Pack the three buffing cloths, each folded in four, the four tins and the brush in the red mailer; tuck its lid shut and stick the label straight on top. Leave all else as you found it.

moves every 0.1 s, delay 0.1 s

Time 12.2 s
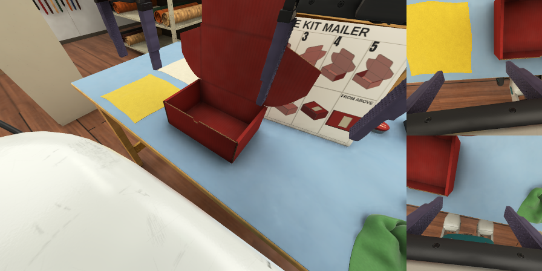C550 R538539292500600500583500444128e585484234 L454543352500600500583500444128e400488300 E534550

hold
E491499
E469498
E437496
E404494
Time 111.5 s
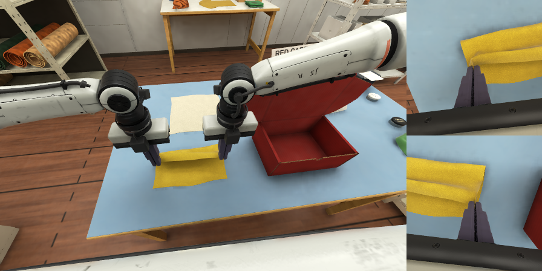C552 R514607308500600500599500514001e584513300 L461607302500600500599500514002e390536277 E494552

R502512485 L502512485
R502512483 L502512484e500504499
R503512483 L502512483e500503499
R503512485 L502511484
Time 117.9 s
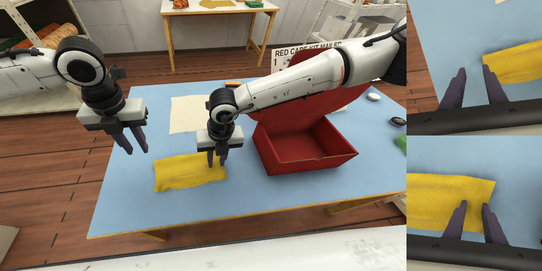C552 R509619309501600500599499514031e577519304 L448594308500600500599500514035e383529271 E494552

hold
R500502500500500501495
hold
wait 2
R500502500500500500495
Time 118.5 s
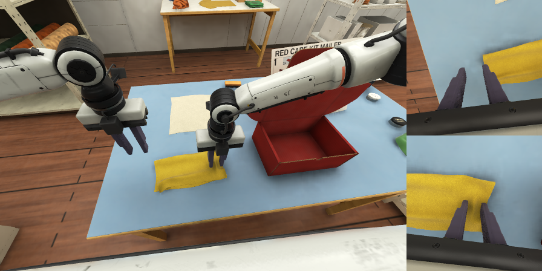C552 R509619310500600500599500514026e577519304 L448594308500600500599500514035e383529271 E494552

hold
hold
hold
R500502500500500500495
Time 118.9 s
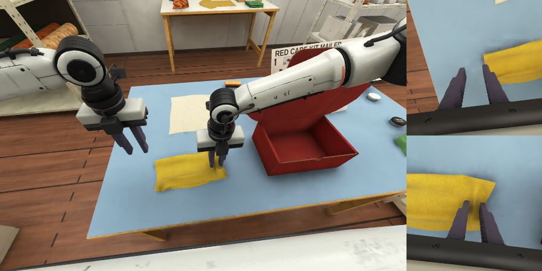C552 R509619310500600500599500514021e577519304 L448594308500600500599500514035e383529271 E494552

hold
R500502500500500500497
hold
R500502500499500501493
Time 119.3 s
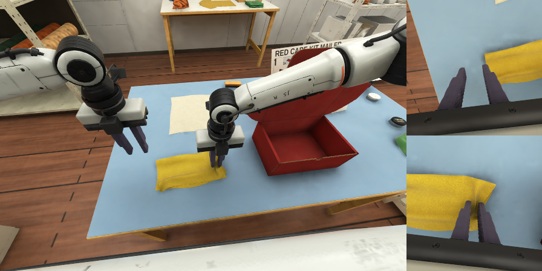C552 R509619310500600501599499514014e577519304 L448594308500600500599500514035e383529271 E494552

R500502500499500501493
R500502500500500500495
hold
hold
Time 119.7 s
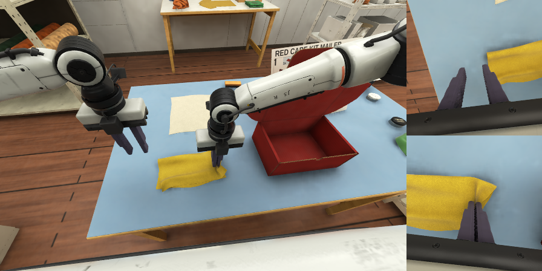C552 R509619310500600500599500514002e577519304 L448594308500600500599500514035e383529271 E494552

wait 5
R500500500e498497500
R500496500
R499493499
R498490499
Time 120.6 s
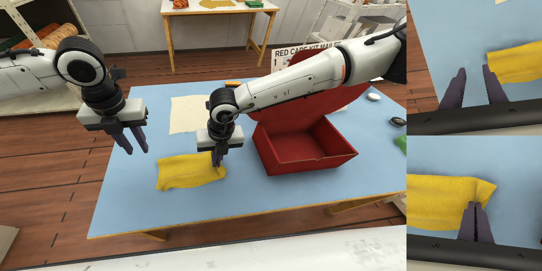C552 R509618309500600500599500514002e577518303 L448595308500600500599500514035e383529271 E494552

R498489500
R499490500
R499492500
R499493500
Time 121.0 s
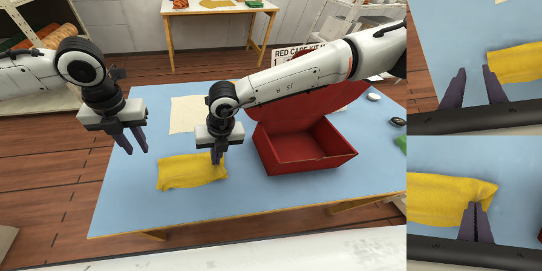C552 R508614309500600500599500514002e577516303 L448595308500600500599500514035e383529271 E494552

R499496500
hold
hold
hold
R502505500
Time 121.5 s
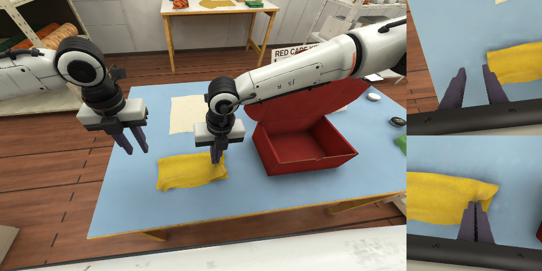C552 R508612309500600500599500514002e577515303 L448595308500600500599500514035e383529271 E494552

R503510499
R504511499
R503510499
R502507499
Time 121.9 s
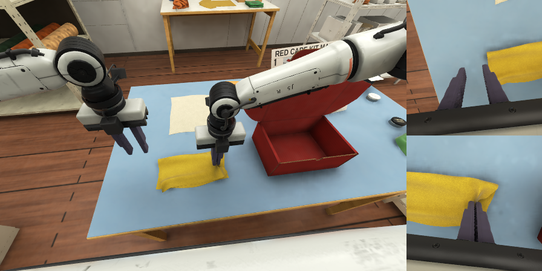C552 R509616309500600500599500514002e577518303 L448595308500600500599500514035e383529271 E494552

R502505499500500500540
R501502500500500500540
R500500500500500500540
R500500500500500500538
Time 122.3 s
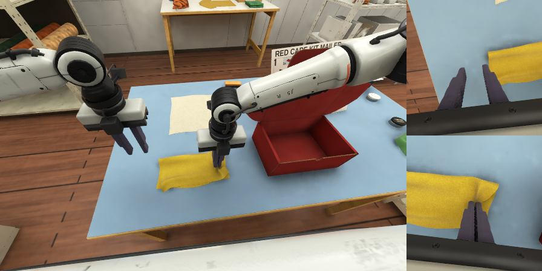C552 R510618309500600500599500514017e578518303 L448595308500600500599500514035e383529271 E494552

R500500500
hold
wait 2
R500499500
hold
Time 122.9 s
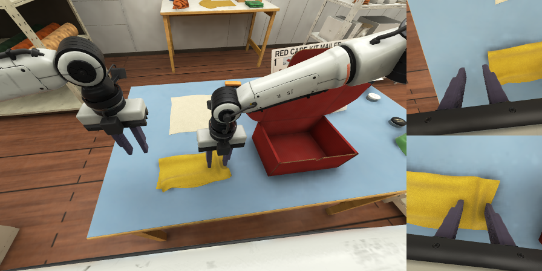C552 R510617309500600500599500514044e578518303 L448595308500600500599500514035e383529271 E494552

R500499500
hold
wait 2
R498489500 L497499503
R495479499 L494497506
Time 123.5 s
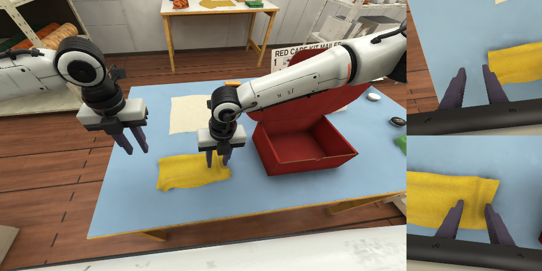C552 R510615309500600500599500514044e578517303 L448594308500600500599500514035e383529270 E494552

R491482498 L491496507
R486491498e489492501 L490496507
R479497497 L488496507
R472499496 L487495507
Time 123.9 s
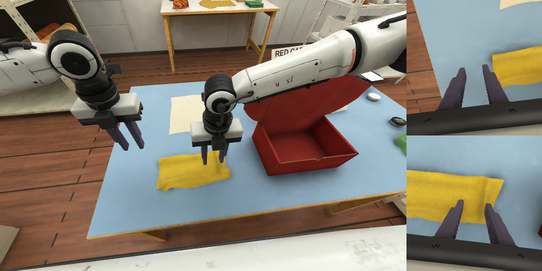C552 R503610308500600500599500514044e573514303 L443592311500600500599500514035e381528269 E494552

R469500495 L487496506
R470500495 L487497505
R476500496 L490498504
R483500497 L494498502
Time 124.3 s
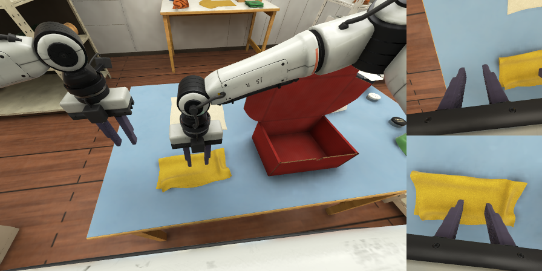C552 R491610306501600500599500514044e561515305 L438591314500600500599500514035e380528267 E494552

R492500499 L497499501
R498500500
hold
hold
R502509498
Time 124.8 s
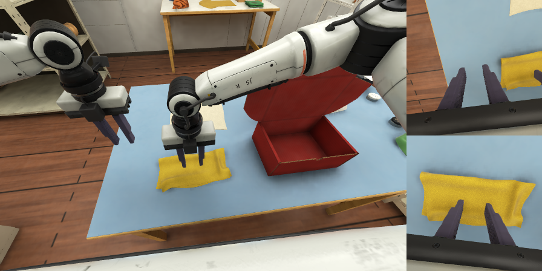C552 R489610305500600500599500514044e559516305 L437591314500600500599500514035e379528266 E494552

R503518497
R502519498
R501514499
R500510500
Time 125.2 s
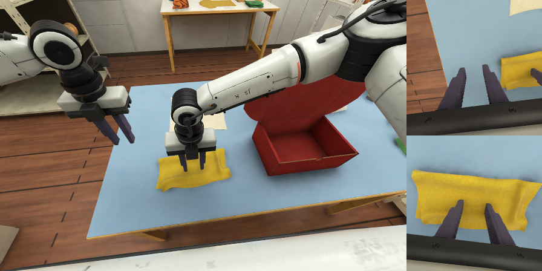C552 R490617304500600500599500514044e559519306 L437591314500600500599500514035e379528266 E494552

R500507500
R500505500
R500503500
hold
R500502500500500500495
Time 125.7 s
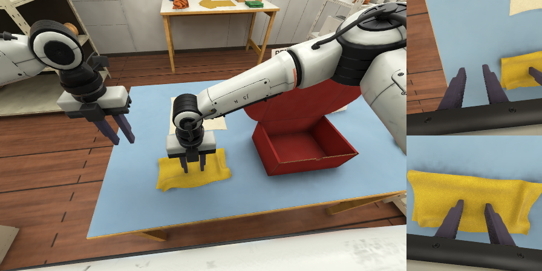C552 R490619304500600500599500514044e558521306 L437591314500600500599500514035e379528266 E494552

hold
hold
hold
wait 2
R500502500500500500495
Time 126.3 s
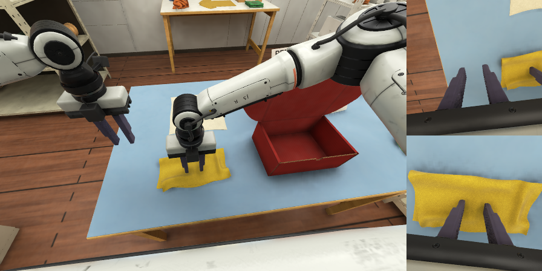C552 R490619304500600500599500514039e558520306 L437591314500600500599500514035e379528266 E494552

hold
R500502500500500500495
hold
R500502500500500500497
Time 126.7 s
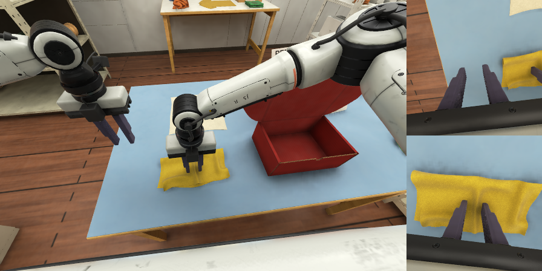C552 R490619305500600500599500514030e558520306 L437591314500600500599500514035e379528266 E494552

hold
R501502500500500500497
hold
R501502500500500500497
